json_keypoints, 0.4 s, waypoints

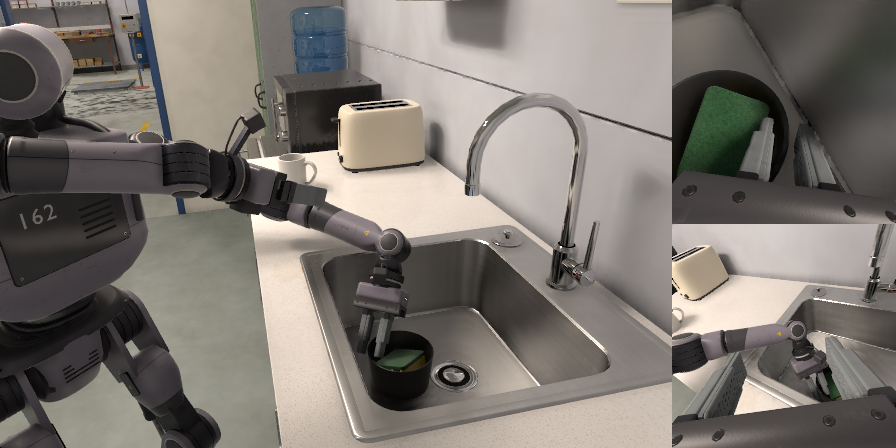R 513 188 1144, 15 90 -41, 98 -18 -1, 86. L 589 276 798, 10 -64 -76, -99 -13 -2, 25. Camera 1002 -413 1426, -52 75 -41, 83 55 -5
{"right": {"points": [494.4, 80.3, 1193.6, 460.9, 197.2, 1144.7, 564.8, 178.6, 1143.1]}, "left": {"points": [577.2, 352.5, 889.8, 566.5, 272.8, 798.0, 611.2, 278.5, 798.9]}}

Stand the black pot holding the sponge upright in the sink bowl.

{"right": {"points": [494.5, 79.0, 1192.2, 460.6, 196.1, 1144.2, 564.6, 178.2, 1142.9]}, "left": {"points": [575.2, 353.2, 899.9, 563.7, 273.5, 808.1, 608.5, 278.9, 808.8]}}
